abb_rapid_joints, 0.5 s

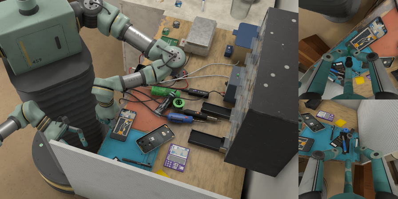R joints 78 31 -127 142 15 -94 -130, 411 -30 141, 71 50 -50, 49 -86 -15, 36, tips 0 -26 146, 23 13 147, -22 12 146. L joints 74 36 -93 134 107 -109 75, 332 127 106, 0 0 -100, -52 85 0, 6, tips 0 14 146, 9 -5 147, -8 -3 146. Torso joints 377. Base. Camera 1015 -79 1259, -50 29 -82, 48 87 1
T_ROB_R: MoveAbsJ [77.8,31.0,-126.6,142.2,14.9,-94.2,-130.4], vmax, fine, tool0;
T_ROB_R: g_MoveTo 35.5;
T_ROB_R: Set_thumb [0.0,-25.9,146.5];
T_ROB_R: Set_index [22.8,13.2,146.8];
T_ROB_R: Set_middle [-21.7,12.5,146.2];
T_ROB_L: MoveAbsJ [74.0,35.9,-93.1,133.9,107.2,-109.5,75.0], vmax, fine, tool0;
T_ROB_L: g_MoveTo 6.0;
T_ROB_L: Set_thumb [0.0,14.1,146.1];
T_ROB_L: Set_index [9.4,-4.7,146.7];
T_ROB_L: Set_middle [-7.8,-3.2,145.8];
Set_torso [377.1];
Set_base [0.0,0.0,0.0];

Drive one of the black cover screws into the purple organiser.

T_ROB_R: MoveAbsJ [77.9,31.0,-126.6,142.3,15.0,-94.2,-130.4], vmax, fine, tool0;
T_ROB_R: g_MoveTo 35.7;
T_ROB_R: Set_thumb [0.0,-25.4,146.1];
T_ROB_R: Set_index [22.3,13.2,146.2];
T_ROB_R: Set_middle [-21.9,12.5,146.2];
T_ROB_L: MoveAbsJ [67.8,36.1,-85.8,134.8,110.8,-118.3,5.1], vmax, fine, tool0;
T_ROB_L: g_MoveTo 33.2;
T_ROB_L: Set_thumb [1.0,-19.2,122.1];
T_ROB_L: Set_index [-21.4,21.3,114.8];
T_ROB_L: Set_middle [17.9,16.8,122.0];
Set_base [-0.1,0.1,0.0];
